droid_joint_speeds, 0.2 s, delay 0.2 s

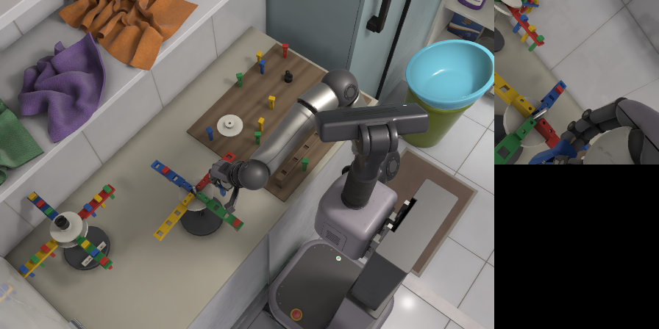R joints 150 1 79 103 107 77 -81, 356 160 1087, 6 0 -100, 100 -3 6, 11, tips 13 26 104, 20 50 105, 5 50 105, -8 36 47. Torso joints 701. Base. Camera -99 539 2282, 32 -35 -88, -78 -63 -4

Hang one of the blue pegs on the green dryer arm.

[-0.06, -0.10, -0.09, 0.14, -0.13, -0.13, 0.24, 1.00, 0.000, 0.000, 0.000, 0.000, 0.000, 0.000, 0.000, 0.000, 0.000, 0.000, 0.000, 0.000, 0.000, 0.000, 0.000, 0.00]
